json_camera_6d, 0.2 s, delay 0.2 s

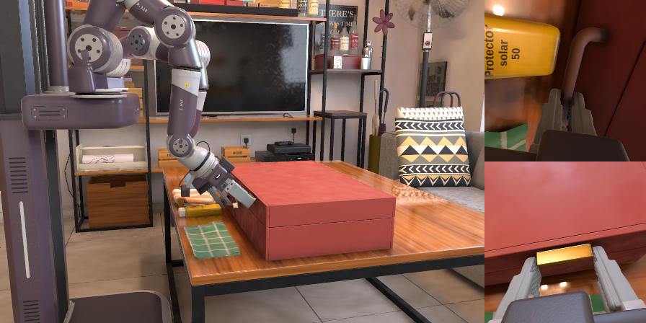R 7 95 1082, 73 62 30, 24 18 -95, 60. L -58 132 1321, 54 79 28, 80 -58 10, 12. Base. Camera 423, 0 -98 -18
{"right": {"position": [0.007, 0.095, 1.082], "rotation": [0.646, -0.763, 0.016, 0.238, 0.181, -0.954], "gripper": 0.060}, "left": {"position": [-0.058, 0.132, 1.321], "rotation": [-0.245, -0.168, 0.955, 0.805, -0.584, 0.104], "gripper": 0.012}, "base": [0.000, 0.000, 0.000]}

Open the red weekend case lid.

{"right": {"position": [-0.008, 0.097, 1.078], "rotation": [0.653, -0.757, 0.017, 0.237, 0.183, -0.954], "gripper": 0.050}, "left": {"position": [-0.079, 0.135, 1.320], "rotation": [-0.243, -0.178, 0.954, 0.819, -0.564, 0.104], "gripper": 0.000}, "base": [0.000, 0.000, 0.000]}
